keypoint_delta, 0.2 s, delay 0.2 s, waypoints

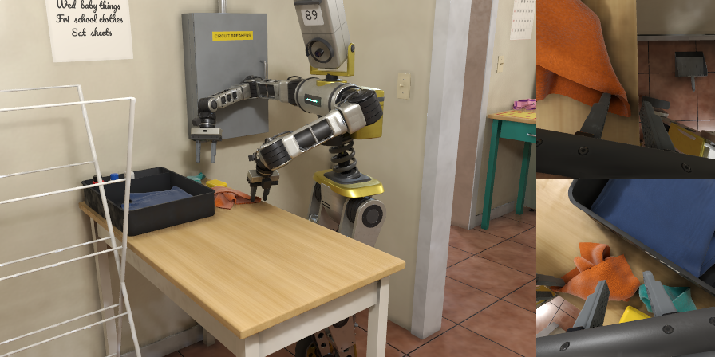R -244 471 1878, -4 94 -33, -99 0 14, 46. L -44 615 1846, -19 92 33, 92 5 40, 40. Base. Camera 631, 0 28 96, 100 1 0

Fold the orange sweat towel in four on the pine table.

R500500500 L495502498483499492518501507
